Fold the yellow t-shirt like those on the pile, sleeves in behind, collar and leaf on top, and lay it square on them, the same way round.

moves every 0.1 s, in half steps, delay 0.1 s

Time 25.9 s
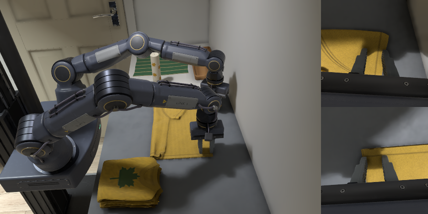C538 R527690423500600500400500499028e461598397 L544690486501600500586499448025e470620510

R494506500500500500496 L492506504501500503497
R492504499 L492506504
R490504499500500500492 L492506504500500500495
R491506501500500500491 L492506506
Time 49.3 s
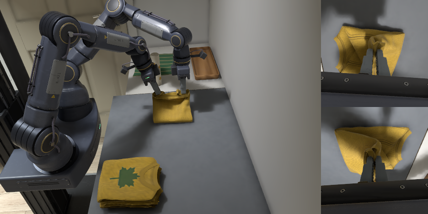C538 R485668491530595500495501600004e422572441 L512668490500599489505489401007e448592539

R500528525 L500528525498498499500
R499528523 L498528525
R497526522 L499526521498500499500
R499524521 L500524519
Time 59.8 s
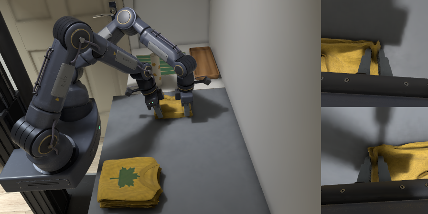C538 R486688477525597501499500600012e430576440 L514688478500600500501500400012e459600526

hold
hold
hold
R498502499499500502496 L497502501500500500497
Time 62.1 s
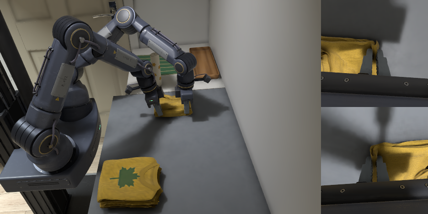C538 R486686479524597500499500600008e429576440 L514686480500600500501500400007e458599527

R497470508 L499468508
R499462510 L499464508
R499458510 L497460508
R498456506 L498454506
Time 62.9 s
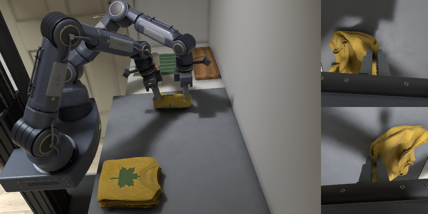C538 R486668482524597500498500600008e424571435 L514668483500600500501500400007e453592529

R497444495498498499500 L498444499499496502500
R497444495498496499500 L498444499499496502500
R498444493498494499500 L499442497497494503500
R499446491496494499500 L499446497497494503500
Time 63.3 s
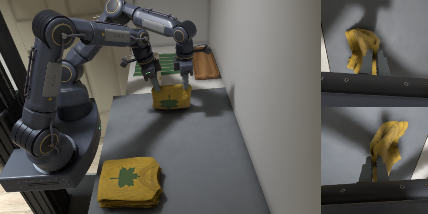C538 R486656481524597500496501600008e421568430 L514656483499600499504499400007e451589528

R499448491496494501500 L497448497497494503500
R498450487496492501500 L496450494497492501500
R498454480496488499500 L497454491496488501500
R498454468494486498500 L497454484496484501500
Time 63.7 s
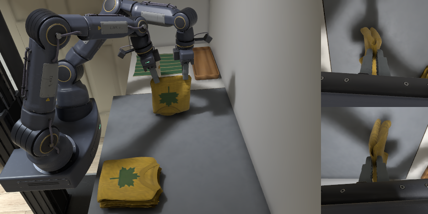C538 R486645479524597498490504599008e419566426 L514645482497600496510497401007e449587526

R497456457494482500500 L494454475493482502500
R496460448494478500500 L492458466494480500500
R498462442492478497500 L493462464494478500500
R499468441492476497500 L491468463492476499500
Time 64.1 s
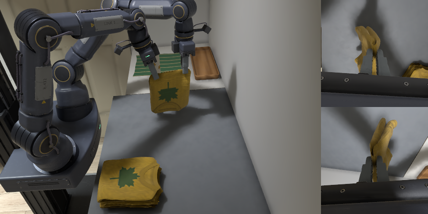C538 R486635469525597498476509597008e416563418 L513635476497600491524492403007e448585523

R497476444494476498500 L490476465494476498500
R498480442494476498500 L491480463494476498500
R500482441494476498500 L492482461495476496500
R503484440492476497500 L490484461495476496500
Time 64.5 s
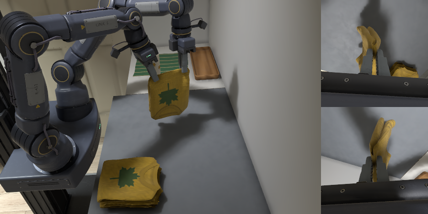C538 R486630456527596498459513590007e412561407 L511630468501599486541487410007e447583520

R502486437493474496500 L490486461495474496500
R502488437495474496500 L490488461495474496500
R502488435495474496500 L488488458495472496500
R504488436495474496500 L488488454495472496500
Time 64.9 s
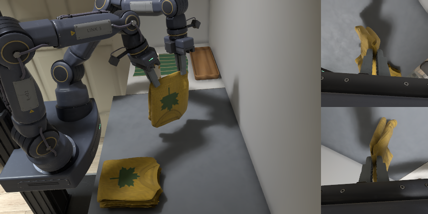C538 R487627442530595500442518579007e407561397 L509628459507598483558482420007e445580518

R504490436497474497500 L488490454495474496500
R505492434497472497500 L485492455497472497500
R504494436495472496500 L485494455497472497500
R505496439495474496500 L486494453497474497500
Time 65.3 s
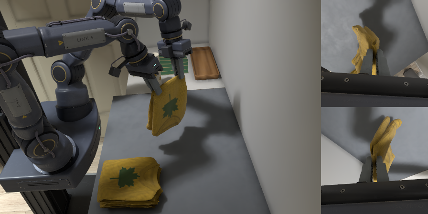C538 R488626428532595504428522565007e402561388 L507626449513598482573479435007e442578513

R505496439497474497500 L486496453497474497500
R505496441497472497500 L483498455497474495500
R505498441497472495500 L481498456497472495500
R504500442497472495500 L481498456497472497500
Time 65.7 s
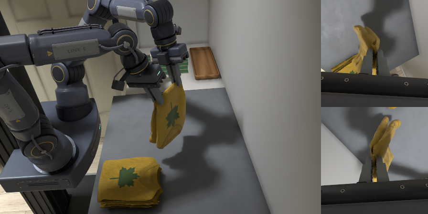C538 R490625414533594509416525548007e397562383 L504625439519597484584475451007e440576507

R504500442497470495500 L480500453497470497500
R505498445499472496500 L481498454499472496500
R505498445499472497500 L480498453499474496500
R504498444497472497500 L478500453499474496500
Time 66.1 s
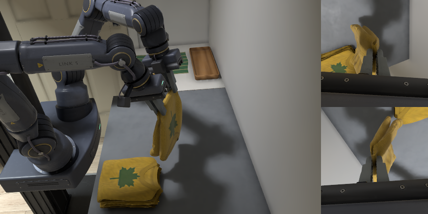C538 R492625401534593515409528530007e395562380 L500625428525596487591472471007e438575499

R503498446497474495500 L478498451499474496500
R502498448499478496500 L480498451499476497500
R502498450499480497500 L483498455499480497500
R500500454498482499500 L485500457498482499500
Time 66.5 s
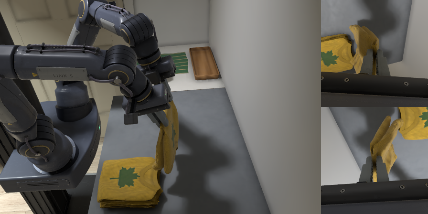C538 R493625389533592521406531512007e395563380 L496625417529595492595470489006e436576489

R499498460500486500500 L486500460500486500500
R497500465500490500500 L488500465500490500500
R497502470500492500500 L489502469500492500500
R497502476500494500500 L491502476500494500500
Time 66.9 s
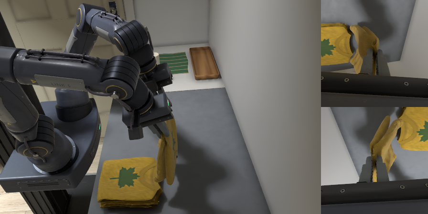C538 R493626380531592524405531503007e398563380 L494626408530595495595470498006e436579478

R498502480498496499500 L494502481
R497502484498496499500 L494502485498498499500
R497500489 L495502490
R497500495 L496500494500498500500
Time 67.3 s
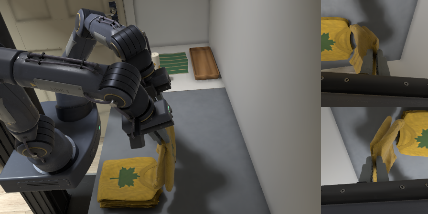C538 R493627375530592525405531499007e399563380 L493627403530595495595470500006e435581473

hold
hold
hold
hold
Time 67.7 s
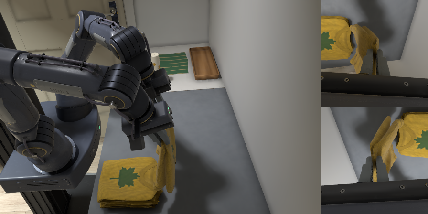C538 R493627375530592525405531499007e399563380 L493627403530595496595470501006e435582472

hold
R498496506 L498498506
hold
hold
